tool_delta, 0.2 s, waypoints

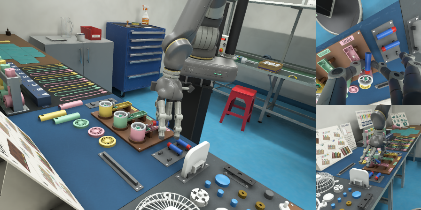R 65 413 752, -6 100 -5, 27 -4 -96, 12, tips 0 -20 175, 30 94 177, 0 15 177, -30 106 171. Base. Camera 502, 5 42 91, 99 -12 0

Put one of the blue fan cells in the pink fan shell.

R501485499499499483488t500510496i500500500m500486494r500495503 B500500500
